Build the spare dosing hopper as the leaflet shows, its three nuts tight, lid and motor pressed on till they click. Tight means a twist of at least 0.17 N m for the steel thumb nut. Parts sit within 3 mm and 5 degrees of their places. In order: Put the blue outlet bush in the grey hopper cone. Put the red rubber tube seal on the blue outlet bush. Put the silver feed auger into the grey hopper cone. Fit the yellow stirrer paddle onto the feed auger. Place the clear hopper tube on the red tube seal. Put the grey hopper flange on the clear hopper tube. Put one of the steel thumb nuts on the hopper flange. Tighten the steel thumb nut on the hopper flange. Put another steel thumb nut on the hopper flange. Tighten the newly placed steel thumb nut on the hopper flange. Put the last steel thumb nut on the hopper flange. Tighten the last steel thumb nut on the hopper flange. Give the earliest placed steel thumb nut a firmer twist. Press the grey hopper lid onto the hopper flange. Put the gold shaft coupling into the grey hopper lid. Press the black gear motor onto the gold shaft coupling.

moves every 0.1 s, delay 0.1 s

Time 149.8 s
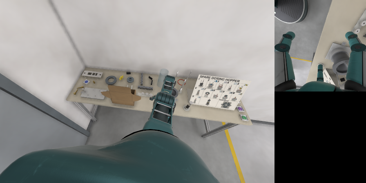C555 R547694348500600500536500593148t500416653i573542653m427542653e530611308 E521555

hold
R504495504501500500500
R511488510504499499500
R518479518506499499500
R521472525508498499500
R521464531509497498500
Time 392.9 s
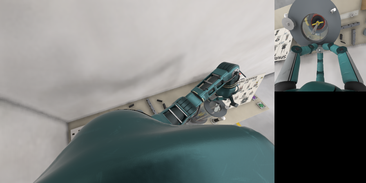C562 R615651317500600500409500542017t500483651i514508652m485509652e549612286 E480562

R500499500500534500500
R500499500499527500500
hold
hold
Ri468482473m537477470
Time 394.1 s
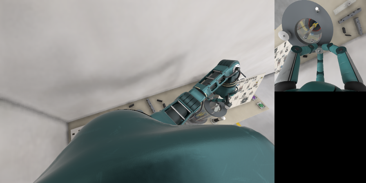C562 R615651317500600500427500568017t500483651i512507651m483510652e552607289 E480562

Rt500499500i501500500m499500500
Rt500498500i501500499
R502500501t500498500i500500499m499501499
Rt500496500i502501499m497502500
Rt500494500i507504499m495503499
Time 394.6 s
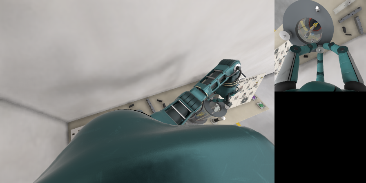C562 R615650317500600500428500569025t500479652i516509653m481511653e552606289 E480562

Rt500496500i508504499m497502500
hold
Rt500499500i502501500
Ri500500501
hold
R499499500
R499497500
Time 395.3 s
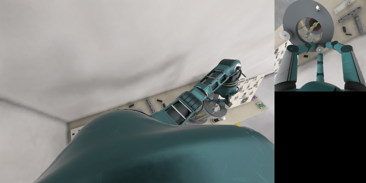C562 R615650317500600500428500569037t500474652i523514652m477513653e552606289 E480562

hold
hold
hold
R500488500t500499501m499500500
R498477501
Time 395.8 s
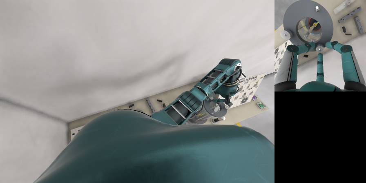C562 R615649317500600500428500569037t500474652i523513653m477513653e552606289 E480562

R488474505500498499500t500499500
R474482510499497498500
R463500513498497498500
R458519512497497498500
R460533506
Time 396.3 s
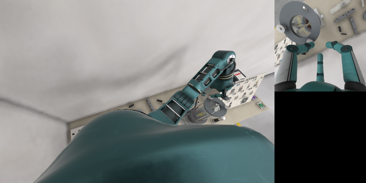C562 R604642321503600498425503566038t500473652i523513653m476514653e547609292 E480562

R465539499499500499500
R470542491499502500500
R472543486500504500500
R473542482501506501500
R474541479501506501500
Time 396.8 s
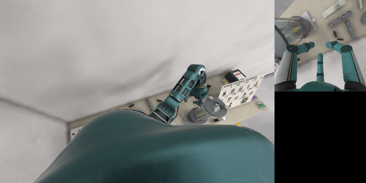C562 R586663318504600497427505569038t500473652i523513653m476514653e531626286 E480562

R475540476501507501500
R476540475502508501500
R476540474502509502500
R477540473501510502500
R477540474501510502500
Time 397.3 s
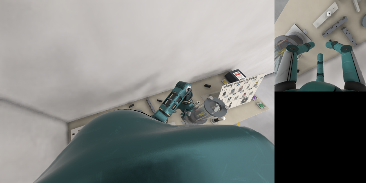C562 R573685305502600499438502578038t500473652i523513653m476514653e519638272 E480562

R477541475501510502500
R478541476501511501500
R478542477500511500500
R479542479500510500500
R481539481500509500500
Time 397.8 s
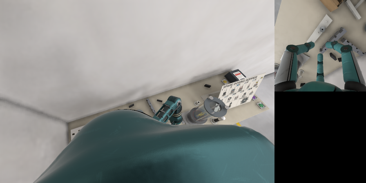C562 R562707293500600500454500589038t500473652i523513653m476514653e510644260 E480562

R486532485500508500500
R490522490500506500500
R495511495
R498504498
hold
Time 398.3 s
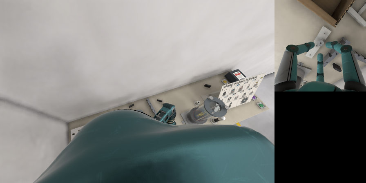C562 R556719287500600500464500593038t500473652i523513653m476514653e506645256 E480562

hold
R499511501499500500500
R498521501
R499525501
R500522501
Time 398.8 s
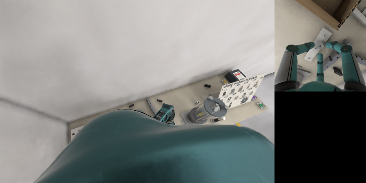C562 R555725287500600499464500593038t500473652i523513653m476514653e507645258 E480562

R500513500
hold
hold
Rt500502500i497499500m503498500
Rt500505500i496497500m505497500
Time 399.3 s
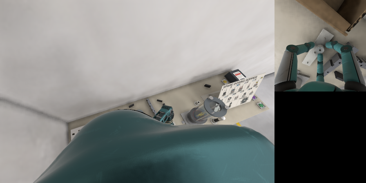C562 R555730287500600500464500593038t500473652i523513653m476514653e509644260 E480562

Ri496497500
Rt500505500i495497500m505497500
Rt500505500i495497500m505497500
Rt500505500i495497500m505497500
Rt500505500i495497500m503498500
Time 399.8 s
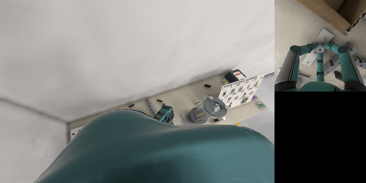C562 R555730287500600500464500593023t500480652i517510653m483510653e509644259 E480562

Rt500502499i496498498m505497498
Rt500506496i491495494m510494494
Rt500510494i486492491m515491491
hold
R500500500
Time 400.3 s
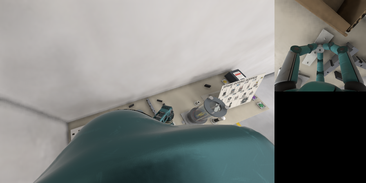C562 R555730287500600500464500593019t500481652i515509652m485509652e509644259 E480562

hold
hold
R501488500
R503475501500499500500
R510463501500495501500
R517458501499492501500
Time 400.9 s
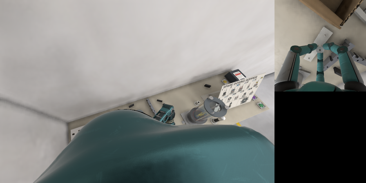C562 R556723287500600500463500593019t500481652i515509652m485509652e507644258 E480562

R524453503499490501500
R528452503499489501500
R529452503500488501500
R529452503500488500500
R528451502499488500500
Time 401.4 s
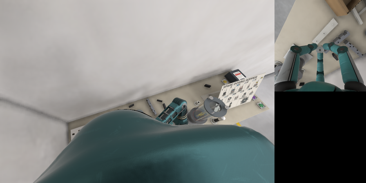C562 R570698288498600499445500584019t500481652i515509652m485509652e511644259 E480562

R528450502499488500500
R528451502500488500500
R528451502500488500500
R528451502500489500500
R527451502500488499500
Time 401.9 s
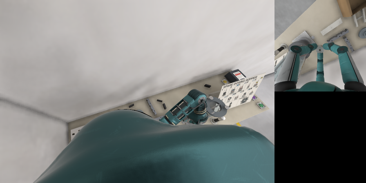C562 R585672289499600498428500570019t500481652i515509652m485509652e522639265 E480562

R527451501500488499500
R528451501500488499500
R530452502500487500500
R532456504501487500500
R535466507501486500500
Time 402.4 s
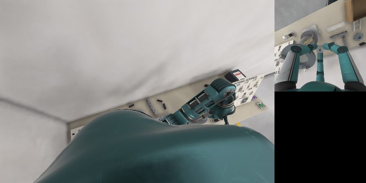C562 R600646290500600498414501552019t500481652i515509652m485509652e538629272 E480562

R535479509501487500500
R523499506501491500500
R508514502
R499515500
hold
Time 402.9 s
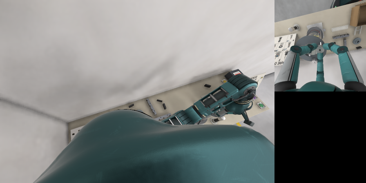C562 R611643293499600500407499538019t500481652i515509652m485509652e548621273 E480562

hold
hold
Ri488492493m513491492
R499502501500500499500
R498504502
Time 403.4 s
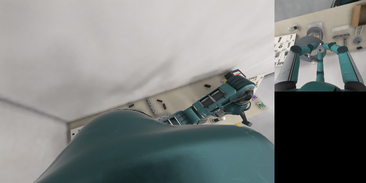C562 R611643293500600500407500538019t500481652i515509652m485509652e547622273 E480562

R498505501
R499505500
R500505500
R500506500
R500506500
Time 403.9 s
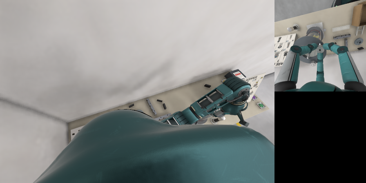C562 R611646294501600500407501538019t500481652i515509652m485509652e546623273 E480562

R500505500i488492494m513491493
R500504500i488492494m513491493
R500505500i488492493m513491492
R500506500i488491493m513491492
R500506500i488491493m513491493
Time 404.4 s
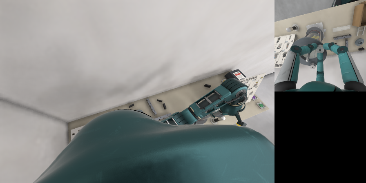C562 R611649294500600500407501538019t500481651i515509652m485509652e545624272 E480562

R500505500i488491493m513491493
R500500500t500509496i488491493m513491493
Ri488491493m513491493
Ri488491494m513491493
Ri488491493m513491492
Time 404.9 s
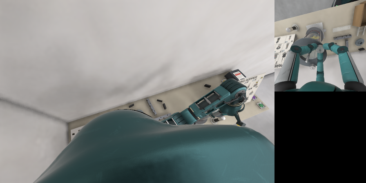C562 R611650294500600500407500538019t500481651i515509652m485509652e544625272 E480562

Ri488491493m513491493
Ri488491493m513491493
Ri489492493m512492493
Rt500504498i494496497m506496497
Rt500499500i500500501m500500501
Ri501500500m499500500
Rt500498500i501501500m499501500
Rt500498500i502501499m498501499
Rt500497500i503502500m497502500
Rm497502500
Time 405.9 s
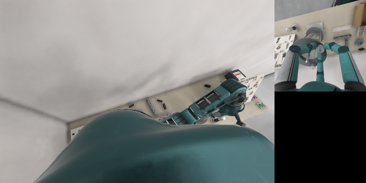C562 R611650294501600500407501538024t500479652i517510652m483510652e544625272 E480562

Ri503502500m497502500
Rt500499500
Rt500499501i502501500m498501500
hold
Rt500499500
Rt500499500
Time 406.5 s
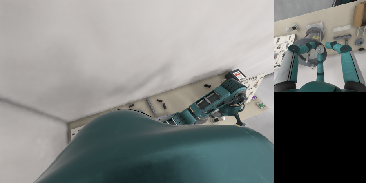C562 R611650294501600500407501538033t500475652i521512652m478513652e544625272 E480562

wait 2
R509499506
R516498513
R506498515
R492500513
R483501507i490494497
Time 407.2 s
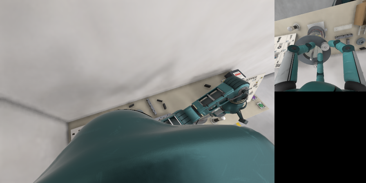C562 R614649297500600499407500538040t500475652i530517654m478513652e547622275 E480562

R481500500i491495498
R482500490i497499500
R486500483i501500501
R492501475t500506498
R497501474t500512497i501501500
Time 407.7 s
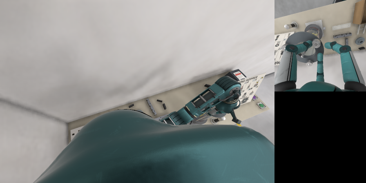C562 R606649295502600500407502537039t500465655i521512652m478513652e541627272 E480562

R505499481t500511497
R514500488t500503499
R521501497t500499501
R526500503t500498501
R525500508m508495498
